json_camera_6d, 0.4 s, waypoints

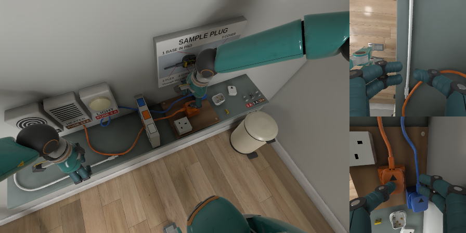R 59 -75 675, -14 29 95, -39 -89 22, 39, tips 0 -29 145, 12 27 146, -12 27 146. L -302 164 568, -5 48 87, -43 -80 42, 15, tips 0 17 130, 12 -16 131, -12 -15 131. Base. Camera 633, 5 -48 -88
{"right": {"position": [0.059, -0.075, 0.675], "rotation": [-0.910, 0.341, -0.235, -0.391, -0.895, 0.216], "gripper": 0.039, "thumb": [0.000, -0.029, 0.145], "index": [0.012, 0.027, 0.146], "middle": [-0.012, 0.027, 0.146]}, "left": {"position": [-0.302, 0.164, 0.568], "rotation": [-0.903, 0.353, -0.244, -0.427, -0.802, 0.419], "gripper": 0.015, "thumb": [0.000, 0.017, 0.130], "index": [0.012, -0.016, 0.131], "middle": [-0.012, -0.015, 0.131]}, "base": [0.000, 0.000, 0.000]}

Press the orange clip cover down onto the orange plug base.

{"right": {"position": [0.057, -0.068, 0.695], "rotation": [-0.911, 0.339, -0.234, -0.390, -0.893, 0.225], "gripper": 0.041, "thumb": [0.000, -0.029, 0.145], "index": [0.012, 0.028, 0.146], "middle": [-0.012, 0.028, 0.146]}, "left": {"position": [-0.302, 0.163, 0.570], "rotation": [-0.903, 0.353, -0.244, -0.427, -0.800, 0.421], "gripper": 0.015, "thumb": [0.000, 0.017, 0.130], "index": [0.012, -0.016, 0.131], "middle": [-0.012, -0.016, 0.131]}, "base": [0.000, 0.000, 0.000]}
